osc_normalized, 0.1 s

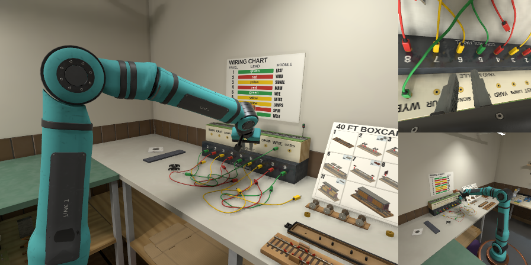R 665 -433 137, 70 -7 -71, 9 100 0, 21. Camera -335 -447 417, 95 22 -21, 22 -97 0

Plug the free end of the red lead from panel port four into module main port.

[0.028, 0.081, -0.061, 0.005, 0.004, 0.110, 0.62]
